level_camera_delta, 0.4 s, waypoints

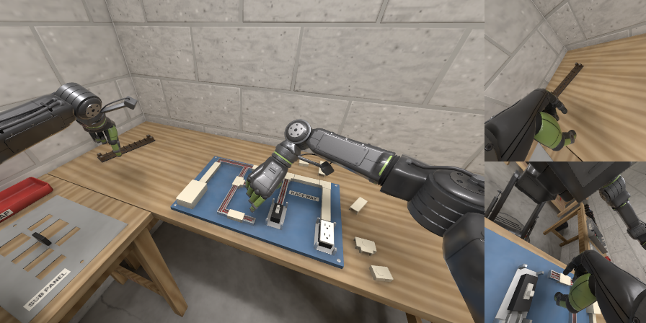R 48 416 357, -25 96 13, -61 -5 -79, 23, tips 14 20 124, 15 73 125, 7 44 70, -10 40 61, -22 40 55. L -419 341 526, 0 100 0, 52 1 -86, 22, tips 15 -21 124, 15 -73 125, 6 -43 74, -10 -40 66, -21 -39 59. Base. Camera 493, 0 60 80, 100 0 0

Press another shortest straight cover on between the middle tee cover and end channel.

R614490505494562496501t500499500i500500500m500500503r500500503l501499504 L499501500500500500499t500500499i500500500m500500500r500500500l500500500 B500500500
